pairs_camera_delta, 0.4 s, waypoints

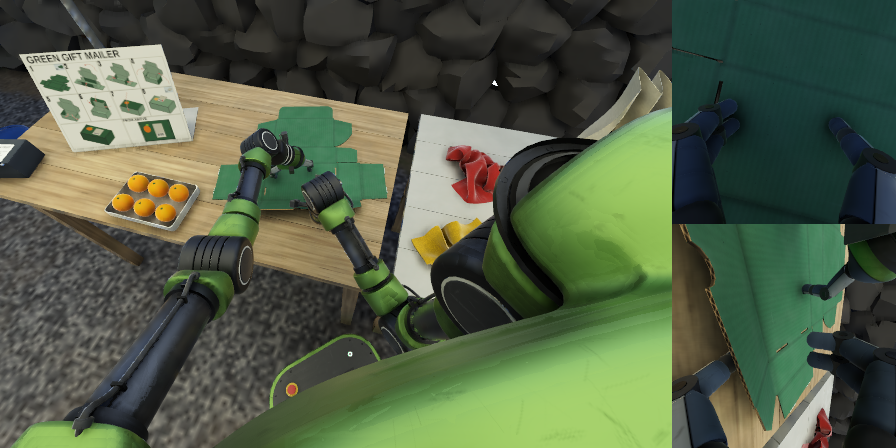R -42 -90 846, -4 -38 92, 4 -92 -38, 57, tips 0 -43 138, 12 30 131, -12 30 131. L -149 -180 937, -11 11 99, 98 -13 13, 101, tips 0 60 146, 12 -58 146, -12 -58 147. Base. Head -29 60. Camera 1545, 0 -50 -87

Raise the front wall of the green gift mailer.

R: position x=+5 y=-33 z=-2 rotation rx=+2.2 ry=-0.6 rz=+0.4 grip=-15 thumb thumb_x=+0 thumb_y=+8 thumb_z=-3 index index_x=+0 index_y=+0 index_z=+0 middle middle_x=+0 middle_y=+0 middle_z=+0 | L: position x=+0 y=+12 z=+14 rotation rx=-1.4 ry=-2.7 rz=+1.1 grip=+4 thumb thumb_x=+0 thumb_y=+4 thumb_z=+0 index index_x=+0 index_y=+0 index_z=+0 middle middle_x=+0 middle_y=+0 middle_z=+0 | base forward=+0 left=+0 turn_left=+0.0
